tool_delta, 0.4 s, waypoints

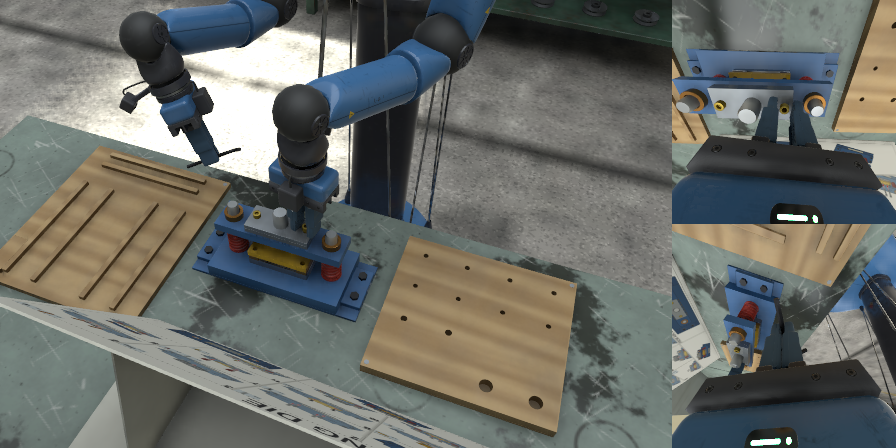R -215 714 779, 34 92 -20, -6 23 97, 5. L -42 721 628, 0 100 0, 87 0 -50, 20. Base. Camera 842, 1 75 66, 100 -1 0

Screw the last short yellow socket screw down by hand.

R500500500500500500495 L500500500500500398500 B500500500
